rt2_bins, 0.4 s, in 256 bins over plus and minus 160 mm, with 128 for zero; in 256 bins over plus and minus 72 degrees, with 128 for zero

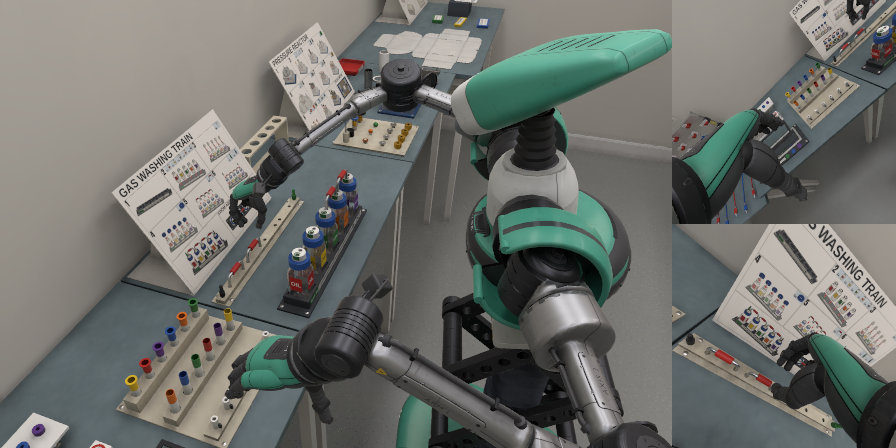R 631 -138 117, -1 0 -100, 99 -17 -1, 28, tips 15 26 124, 23 68 125, 6 68 125, -10 40 66, -21 39 59. L 378 433 298, -1 0 -100, -94 34 1, 96, tips 15 12 123, 21 -106 124, 4 -106 125, -13 -107 122, -28 -104 102. Base. Camera 231 828 908, 15 -77 -62, -98 -18 -2

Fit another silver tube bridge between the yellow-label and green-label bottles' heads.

0 129 128 99 128 128 128 182 128 128 128 128 128 128 128 128 128 128 128 128 128 128 128 128 128 128 128 128 128 0 128 128 128 128 128 128 128 128 128 128 128 128 128 128 128 128 128 128
